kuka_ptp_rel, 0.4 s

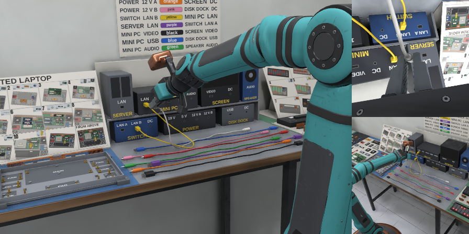R joints 1 -13 117 36 25 -44, 691 45 161, 79 24 -56, -29 96 0, 10. Camera -426 499 415, 88 -42 -24, -44 -90 -4

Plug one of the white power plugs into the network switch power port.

PTP_REL {A1 -2.82, A2 0.49, A3 0.58, A4 -35.81, A5 -4.46, A6 42.66}
GRIP(0.0)
